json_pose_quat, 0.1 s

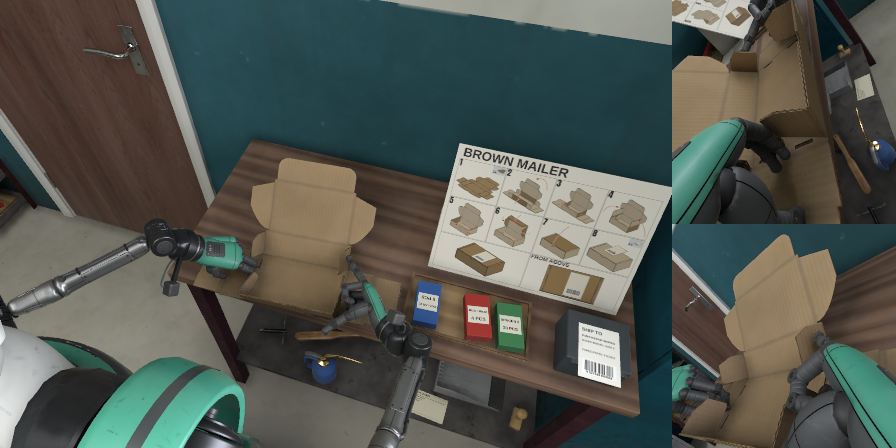R 457 -206 831, -14 96 -26, 99 14 1, 96, tips 14 -31 113, 20 36 67, 5 156 98, -10 40 66, -21 39 60. L 458 31 797, 18 4 -98, -41 91 -4, 46, tips 13 -18 124, 22 -83 125, 6 -75 125, -10 -42 60, -22 -40 54. Base. Camera -8 -387 1737, 58 21 -79, 33 -95 -1
{"right": {"position": [0.457, -0.206, 0.831], "rotation": [0.459, -0.518, -0.600, -0.401], "gripper": 0.096, "thumb": [0.014, -0.031, 0.113], "index": [0.020, 0.036, 0.067], "middle": [0.005, 0.156, 0.098], "ring": [-0.010, 0.040, 0.066], "little": [-0.021, 0.039, 0.060]}, "left": {"position": [0.458, 0.031, 0.797], "rotation": [0.090, -0.212, 0.973, -0.001], "gripper": 0.046, "thumb": [0.013, -0.018, 0.124], "index": [0.022, -0.083, 0.125], "middle": [0.006, -0.075, 0.125], "ring": [-0.010, -0.042, 0.060], "little": [-0.022, -0.040, 0.054]}, "base": [0.000, 0.000, 0.000]}

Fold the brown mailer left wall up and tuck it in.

{"right": {"position": [0.468, -0.217, 0.827], "rotation": [0.423, -0.570, -0.564, -0.422], "thumb": [0.014, -0.031, 0.114], "middle": [0.005, 0.160, 0.092]}, "left": {"position": [0.455, 0.034, 0.782], "rotation": [0.083, -0.211, 0.974, 0.018], "gripper": 0.047, "thumb": [0.015, -0.019, 0.124], "index": [0.024, -0.088, 0.125], "ring": [-0.010, -0.042, 0.059], "little": [-0.021, -0.040, 0.055]}}
